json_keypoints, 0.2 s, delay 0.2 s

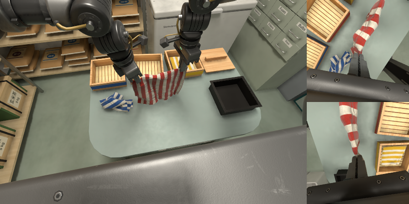R 500 -204 231, 0 0 -100, 98 18 0, 2. L 472 -13 233, 7 -24 -97, -95 -30 0, 2. Camera 115 -12 674, 48 -9 -87, -18 -98 0
{"right": {"points": [500.2, -203.8, 350.8, 488.9, -205.8, 230.9, 510.9, -201.8, 230.8]}, "left": {"points": [463.8, 15.9, 348.7, 461.8, -16.7, 232.7, 483.0, -10.1, 232.6]}}

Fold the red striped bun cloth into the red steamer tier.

{"right": {"points": [501.2, -208.6, 380.1, 489.4, -209.9, 260.2, 511.0, -208.2, 260.0]}, "left": {"points": [488.5, 14.4, 378.6, 483.7, -17.7, 262.6, 503.8, -13.8, 262.5]}}
